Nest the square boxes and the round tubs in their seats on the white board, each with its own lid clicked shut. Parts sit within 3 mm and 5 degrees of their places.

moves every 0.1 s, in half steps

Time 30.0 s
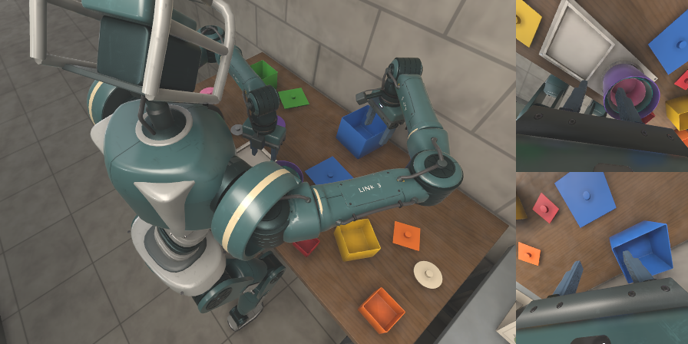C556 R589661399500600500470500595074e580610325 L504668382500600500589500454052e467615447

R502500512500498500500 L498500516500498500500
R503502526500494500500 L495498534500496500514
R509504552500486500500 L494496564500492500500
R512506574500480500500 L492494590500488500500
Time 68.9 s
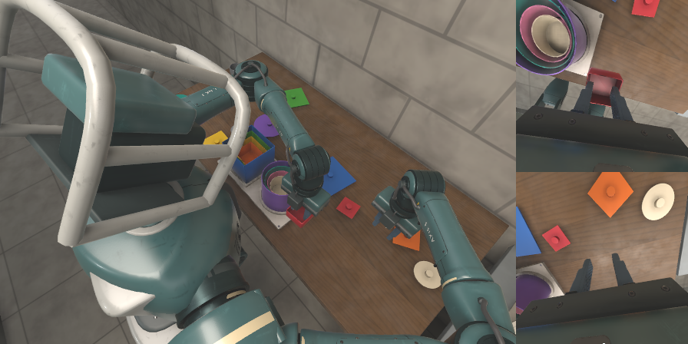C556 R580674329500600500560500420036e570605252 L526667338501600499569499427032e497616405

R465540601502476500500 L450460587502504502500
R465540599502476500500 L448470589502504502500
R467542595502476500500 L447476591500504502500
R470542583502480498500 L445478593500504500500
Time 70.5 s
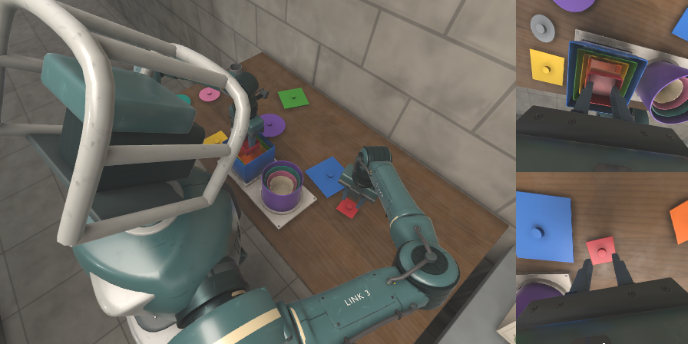C556 R571690356500600501577500436036e566616283 L491673399500600500562500421032e424617432

L500534500
L500518500
L502510500
hold
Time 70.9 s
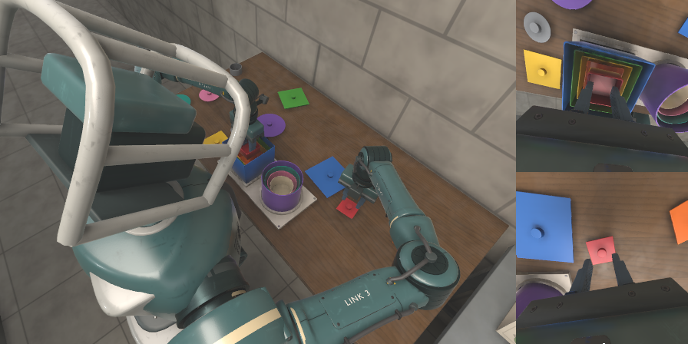C556 R571690356500600501577500436036e566616283 L491677399500600500562500421032e424619432

hold
hold
R500510500 L500512500
R500522502 L500528500
R500532502 L500544500
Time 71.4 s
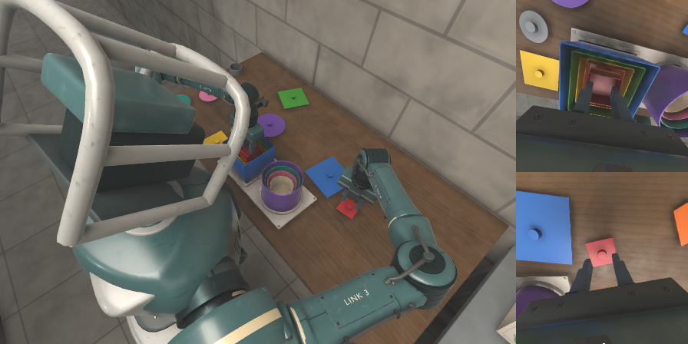C556 R571693356500600501577500436036e566617283 L491681399500600500562500421032e424620432

R502534500 L500552498e506508500
R500530498 L500544498
R500520500500500500476 L500530500
R500512500 L498518502
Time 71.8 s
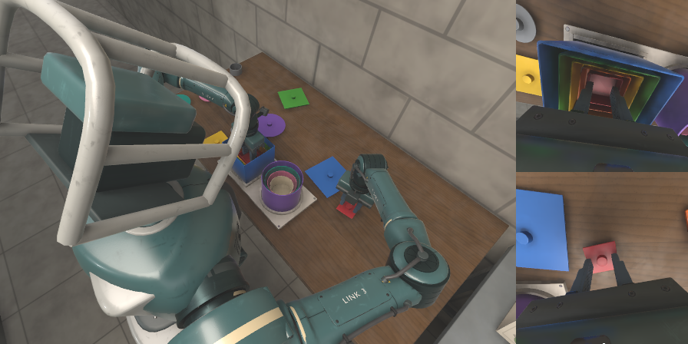C556 R571698356500600501577500436030e565621284 L491689399500600500562500421032e425621432

R500506500 L500510502
hold
hold
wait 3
R500492500 L500502498
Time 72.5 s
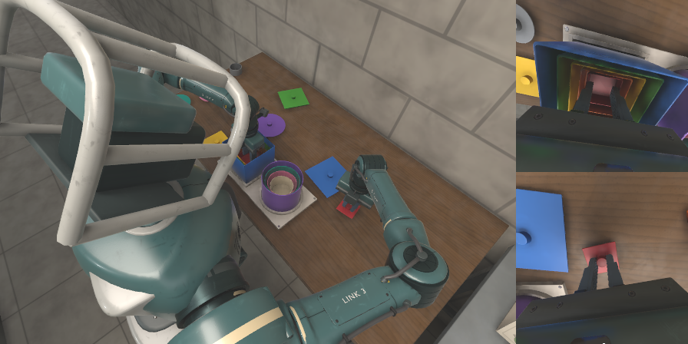C556 R571699356500600501577500436017e565621284 L491690399500600500562500421032e425622432

R500482500
R500466500 L498504500
R500460500 L498504500500500500490
R500464500 L500502500500500500490
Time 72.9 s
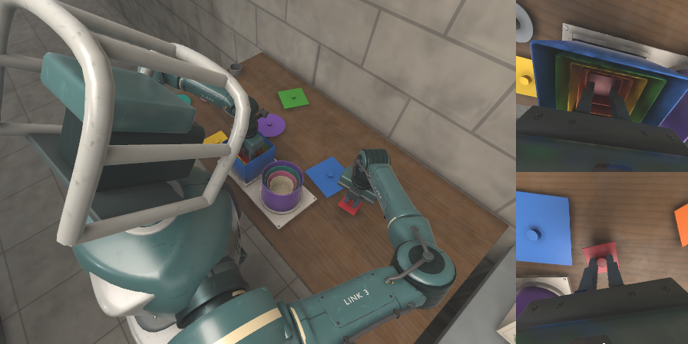C556 R571692356500600501577500436017e566618283 L491691399500600500562500421023e425622432

R500474500 L502498500500500500490
L500498500500500500497
L500496500
R500500500 L500488500
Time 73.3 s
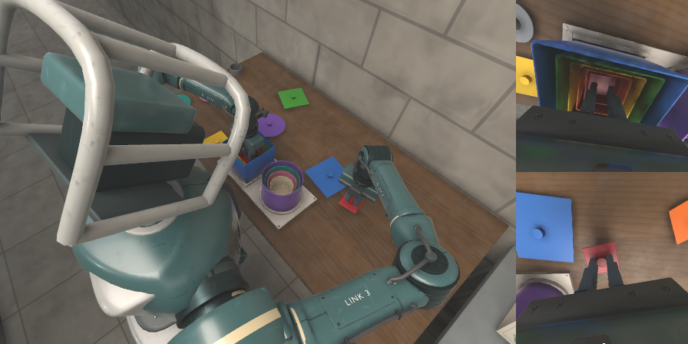C556 R571689356500600501577500436017e566616283 L491690399500600500562500421019e425622432

L500474500
L500450500
L500430500
L500420500
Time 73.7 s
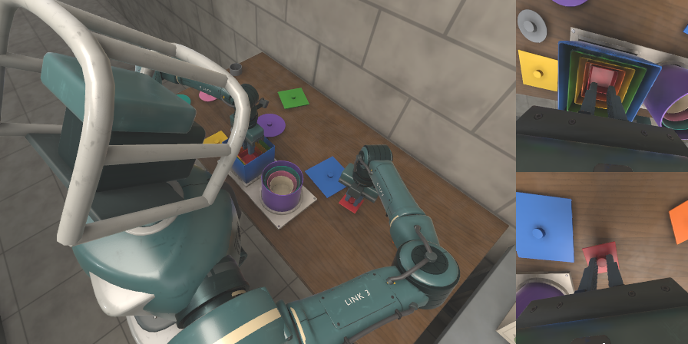C556 R571689356500600501577500436017e566616283 L491679399500600500562500421019e424619432

L500424500
L500442500
L500466500
L500484500
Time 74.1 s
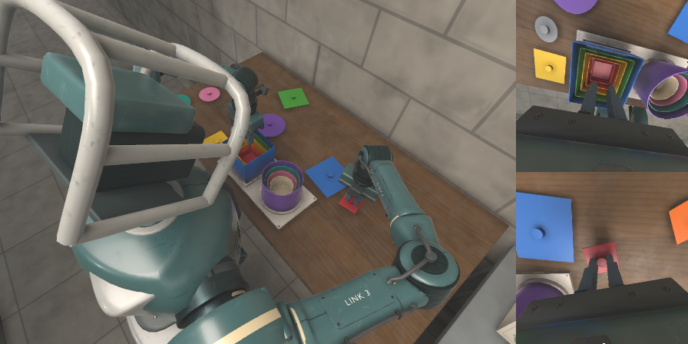C556 R571689356500600501577500436017e566616283 L491668399500600500562500421019e424616432

hold
hold
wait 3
B501503500
B503509500
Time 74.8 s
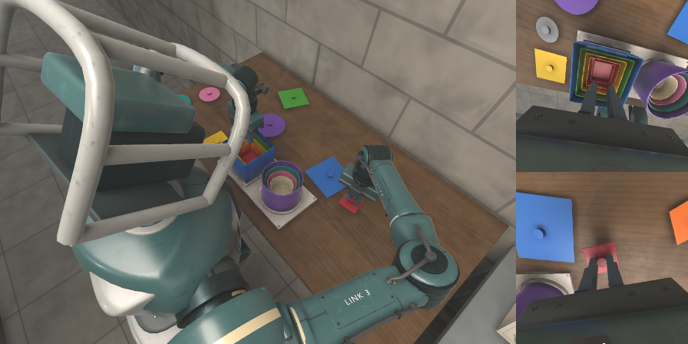C556 R571689357500600501577500436017e566616283 L491667400500600500562500421019e424616432

B505516500
B506521500
B507526500
B508530500
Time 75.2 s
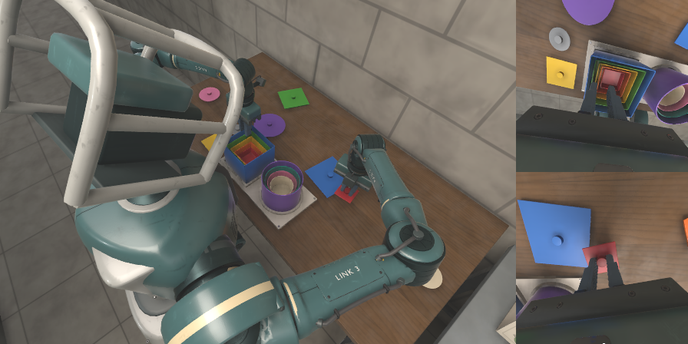C556 R568689367500600501577500436017e564616292 L489668409500600500562500421019e422616441

B510533500
B510535500
B510536500
B510536501
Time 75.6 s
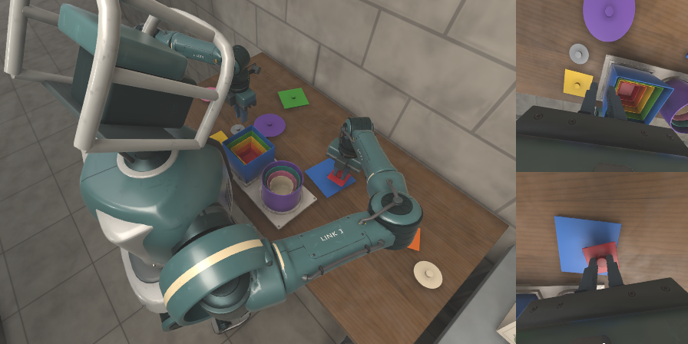C556 R565689382500600501577500436017e560616307 L485668425500600500562500421019e418616455

B510535501
B509532500
B508528500
B507523500
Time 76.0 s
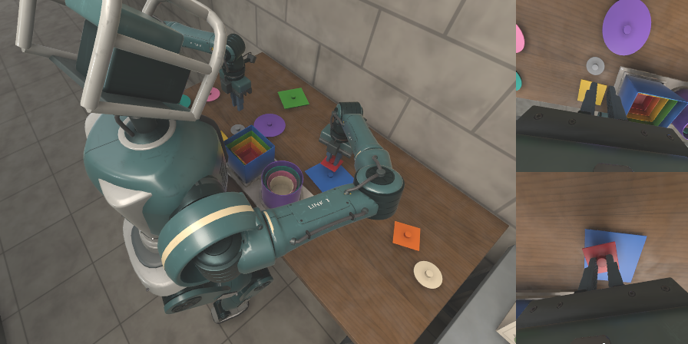C556 R561689395500600501577500436017e557616321 L482668438500600500562500421019e415616469

B506518500
B504512500
B502506500
hold
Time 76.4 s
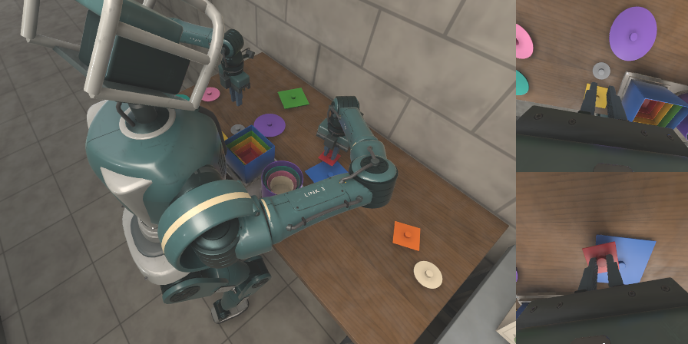C556 R560689400500600501577500436017e556616327 L481668443500600500562500421019e413616475

hold
hold
hold
R498486500 L498502514500496500500
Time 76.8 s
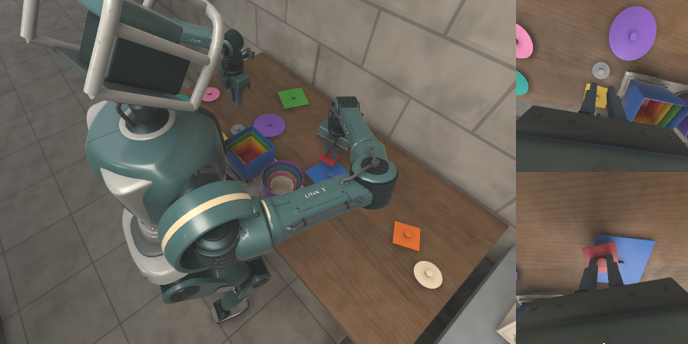C556 R561689400500600501577500436017e556616326 L481668443500600500562500421019e413616475

R494468500 L497506532500490500494
R476442501500502500500 L494510562500480500500
R454428501500504500500 L492514586500470500500
R430428500500506500500 L491516602500466500500
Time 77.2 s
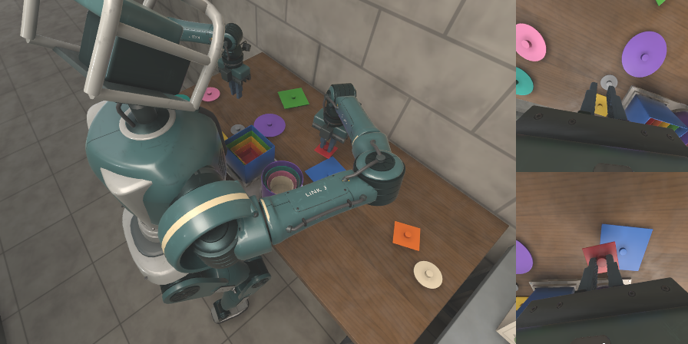C556 R554677400501600501576500435017e556610325 L480670457500600499574500433019e408616474

R410440500500508500500 L491516606502464500500
R396456499498508502500 L491518610502464500500
R390468499498510502500 L491518610502464500500
R388474501500510500500 L491518610502464500500
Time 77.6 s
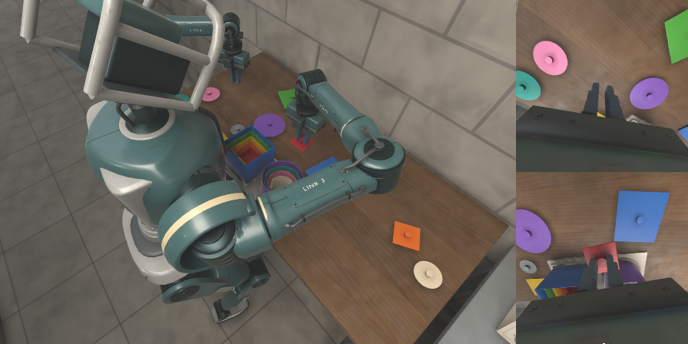C556 R532668400501600501571500430017e554603328 L478674480499600500589500455013e404617473

R390474501500510500500 L491516608502464498500
R388474499500508502500 L491516608502464498500
R388476499500508502500 L491518608500464500500
R390482501500510500500 L493518608500464500500
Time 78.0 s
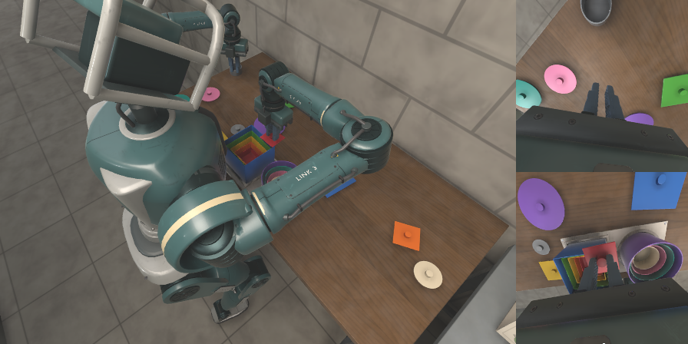C556 R508663400500600501567500425017e550599336 L476678503500600499598500480013e407618474

R396490501500510500500e463478551 L493518610502464500500e540502511
R418512500500508502500 L493520610502464500500
R444534500 L493520606502464500500
R470560499500502502500 L496526588502470500500
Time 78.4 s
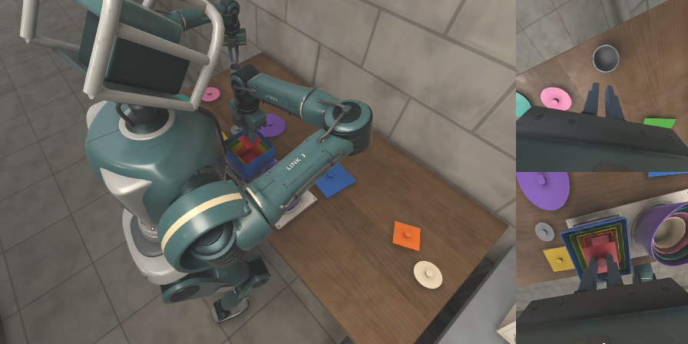C556 R492667400500600501563501422017e543597345 L474682526499600499600501506013e418619476

R488570500 L498526566502478500500
R498560500 L501524536502488500500
R500538500 L504522512
R500520500 L502516502
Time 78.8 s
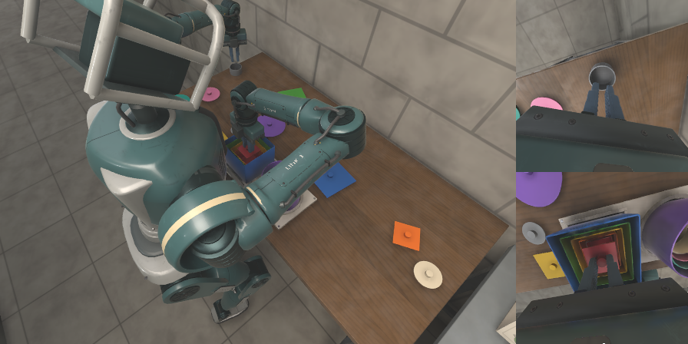C556 R491678400500600501563501422017e543603348 L474687533499600500599501514013e426622476

R500510500 L500510500
R502504500 L502504500
R502502500
hold
L500500500
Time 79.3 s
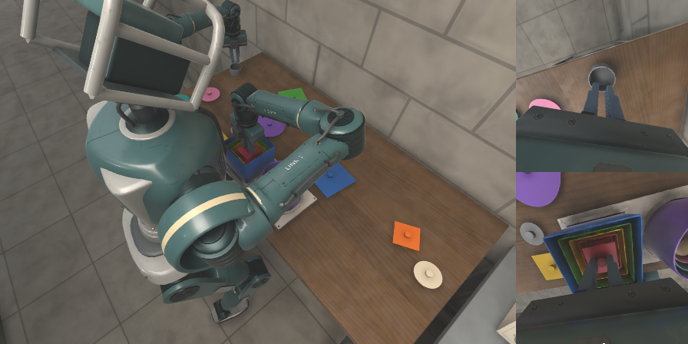C556 R492679400500600501563501422017e543604348 L474688533499600500599500514013e426622476

hold
hold
R500498498
hold
R500500498
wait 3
R500510502 L498510504
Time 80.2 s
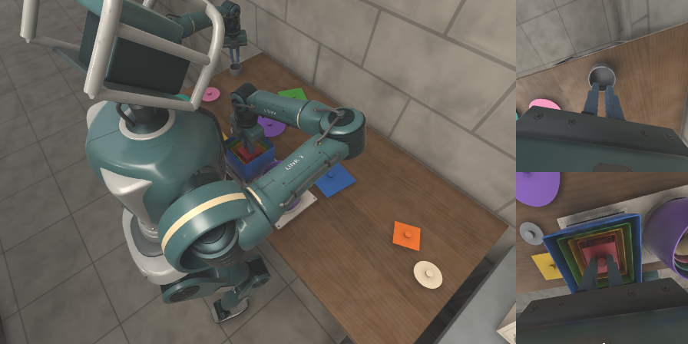C556 R492679400500600501563501422017e543604348 L474688533499600500599500514013e426622476

R500520504 L498522506
R500522504 L498534504
R500518502 L500538502
R500514500 L500532500
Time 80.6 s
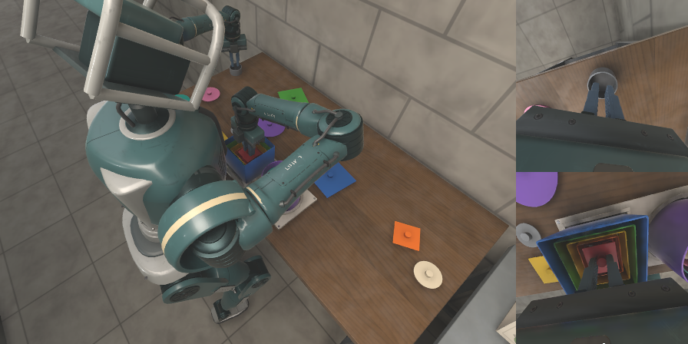C556 R492683400500600501563501422017e542606348 L474694534499600500599500514013e428625476

R500508500 L500522500500500500516
L500512500
hold
R500500500 L500502500
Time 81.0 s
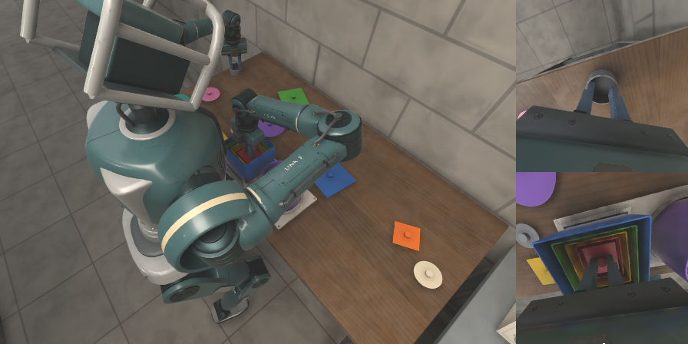C556 R492684400500600501563501422017e542607349 L474697534500600500599500514028e429626475

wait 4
R500502500
R500504502
R500508502
R500508500
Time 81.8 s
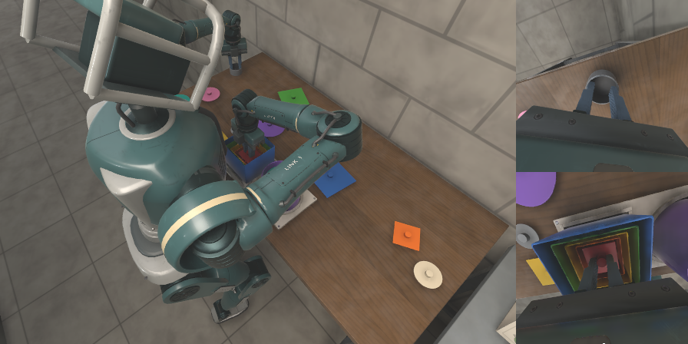C556 R492685401500600501563501422017e542607349 L474697534500600500599500514028e429626475

R500506500
R500504500500500500510
R500504500500500500507
R500504498
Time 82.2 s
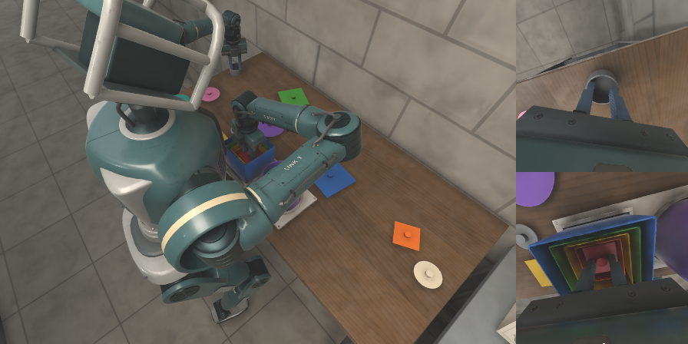C556 R492686401500600501563501422024e542608349 L474697534500600500599500514028e429626475

R500504500
R500506500
R500512500
R500518498
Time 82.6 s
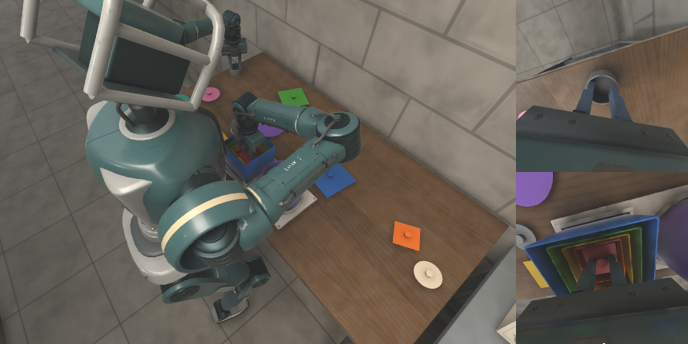C556 R492687401500600501563501422024e542608349 L474697534499600500599500514028e429626475

R500524498
R500530496
R502530496
hold
hold
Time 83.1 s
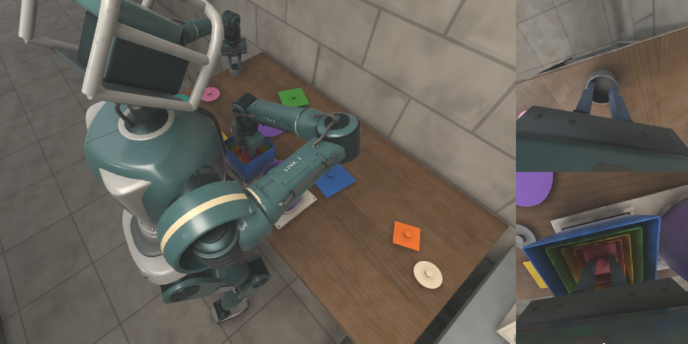C556 R492687401500600502563501422024e542609349 L474697533500600500599500514028e429626475

hold
R500514498 L502490502
R500498500 L502478498
R500486500 L506468482500502500500
R500468500 L511466458500506498500
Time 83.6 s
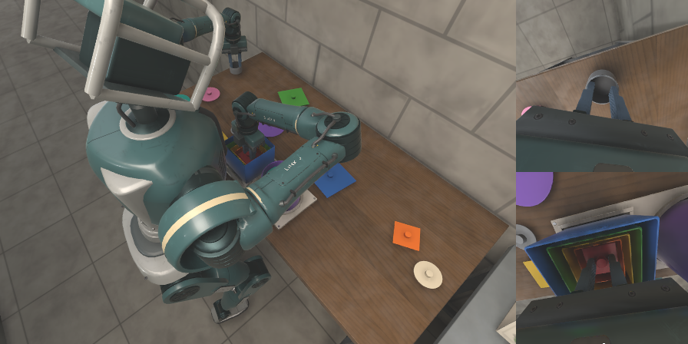C556 R492686401500600501563501422024e542608349 L474694532499600500599501513028e427625476

R500438500 L518466430500512500500
R500416500 L525468409500518500500
R506414494 L529470397500520500500
R516426486500500500513 L529472393498518500500
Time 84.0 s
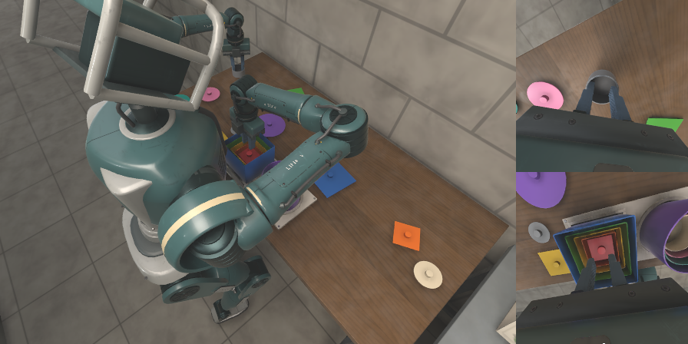C556 R492671400500600501563501422024e543600346 L479687514500600501600500502028e415621475

R537450473 L529474395498518500500
R559472458 L529474393498520500500
R574496442 L531474393498520500500
R582510436 L531474395500520500500
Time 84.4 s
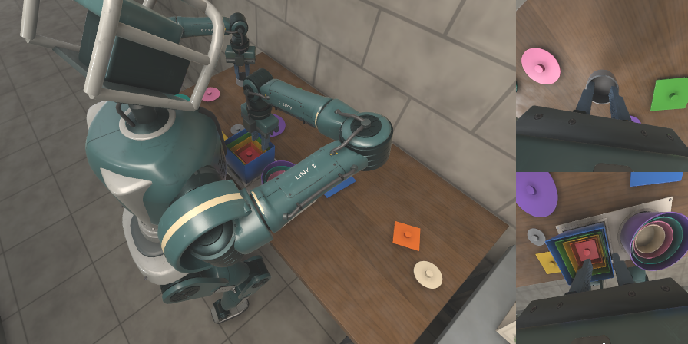C556 R503664392500600501563501422037e550597333 L485681492500600501599500488028e412619475

R586516434 L531476395500520500500e514490504
R588516432e535506401 L529474395498518500500e522492507
R588516432 L529472395498518500500
R586516434 L529476395498520500500
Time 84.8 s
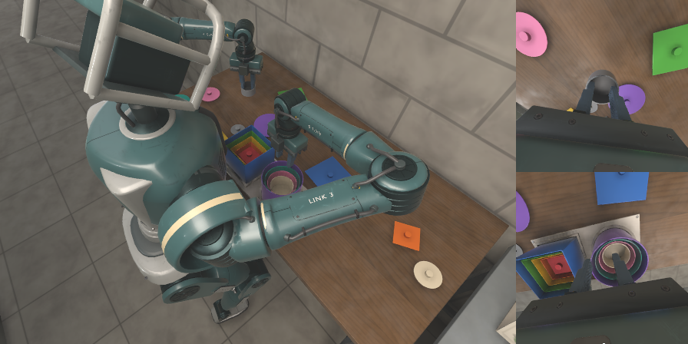C556 R522667377500600502563501422037e558598312 L491675469500600501597500474028e416618475

R586518434 L529476395498520500500
R586516432 L529474395500518502500
R586516432 L529474395500518500500
R586516434 L531474393498520500500e574496500
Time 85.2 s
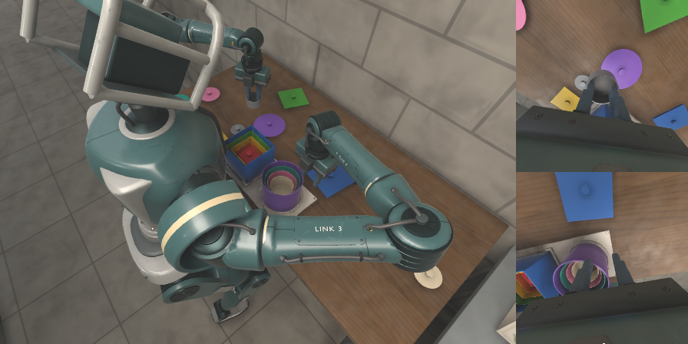C556 R540670363500600501563501422037e559602291 L497670447500600501592500461028e427619476

R586516434 L529474395498520500500e586490492
R588516434 L529474395500520500500e594490487
R588516432 L529474395500518500500e599492481
R586518432e480512439 L529474395500518500500e601492471
